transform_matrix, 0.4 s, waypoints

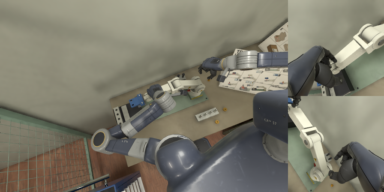R 403 -129 363, 0 0 -100, 91 42 0, 21, tips 15 22 124, 15 72 126, 7 43 74, -10 40 66, -22 39 60. L 399 154 323, 1 7 -100, -100 5 -1, 27, tips 15 -19 124, 15 -78 126, 6 -44 75, -10 -40 66, -21 -39 59. Base. Camera 98 245 1065, 41 -3 -91, -34 -93 -13
right matrix: -0.424 0.906 0.004 0.403 0.906 0.424 -0.002 -0.129 -0.003 0.003 -1.000 0.363; gripper: 0.021; thumb: 0.015 0.022 0.124; index: 0.015 0.072 0.126; middle: 0.007 0.043 0.074; ring: -0.010 0.040 0.066; little: -0.022 0.039 0.060
left matrix: -0.053 -0.999 0.015 0.399 -0.996 0.054 0.073 0.154 -0.074 -0.011 -0.997 0.323; gripper: 0.027; thumb: 0.015 -0.019 0.124; index: 0.015 -0.078 0.126; middle: 0.006 -0.044 0.075; ring: -0.010 -0.040 0.066; little: -0.021 -0.039 0.059
base: 0.000 0.000 0.000

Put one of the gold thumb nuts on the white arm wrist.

right middle: 0.006 0.044 0.073; little: -0.021 0.039 0.060
left matrix: -0.159 -0.987 0.014 0.355 -0.986 0.160 0.048 0.076 -0.050 -0.006 -0.999 0.298; gripper: 0.010; thumb: 0.016 -0.033 0.122; index: 0.017 -0.060 0.123; middle: 0.006 -0.044 0.073; ring: -0.010 -0.040 0.064; little: -0.021 -0.039 0.058
